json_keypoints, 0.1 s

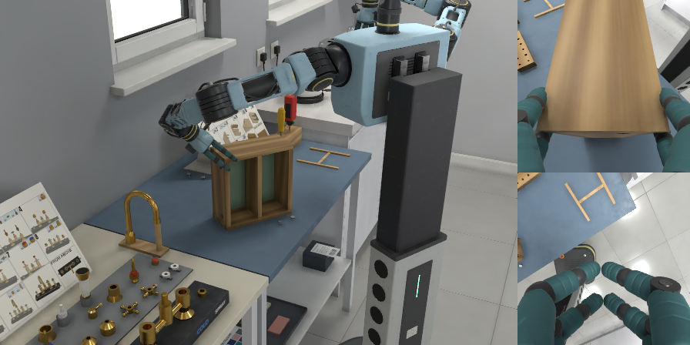R 474 -329 1325, 0 0 -100, -3 -100 0, 0, tips 19 -11 130, 19 6 128, -19 7 128, -19 -9 128. L 406 335 1066, -7 -71 -70, -100 10 0, 105, tips 19 60 132, 19 -61 132, -19 -61 131, -19 60 132. Base. Camera -1160 1236 1869, 75 -50 -43, -56 -83 0
{"right": {"points": [474.4, -328.6, 1444.9, 474.5, -318.4, 1324.9, 474.0, -338.8, 1324.9], "thumb": [18.6, -10.8, 129.6], "index": [18.6, 5.8, 127.5], "middle": [-18.6, 7.3, 128.2], "ring": [-18.6, -8.7, 128.4]}, "left": {"points": [414.1, 419.9, 1150.8, 343.9, 341.3, 1066.2, 467.9, 329.0, 1066.4], "thumb": [19.2, 59.6, 131.7], "index": [18.6, -61.2, 131.9], "middle": [-18.6, -61.0, 131.4], "ring": [-18.6, 60.2, 132.2]}, "base": [0.0, 0.0, 0.000]}

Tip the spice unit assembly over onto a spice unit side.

{"right": {"points": [474.4, -328.6, 1444.9, 474.6, -318.7, 1324.9, 474.1, -338.7, 1324.9], "thumb": [18.6, -2.8, 125.6], "index": [18.6, -4.2, 122.5], "middle": [-18.6, -3.7, 122.2], "ring": [-18.6, 3.3, 122.4]}, "left": {"points": [414.0, 419.4, 1150.2, 351.1, 340.0, 1065.7, 460.2, 329.2, 1065.7], "thumb": [18.9, 24.7, 133.5], "index": [18.6, -5.6, 129.3], "middle": [-18.6, -4.3, 127.8], "ring": [-18.6, 5.5, 129.5]}, "base": [0.0, 0.1, 0.000]}
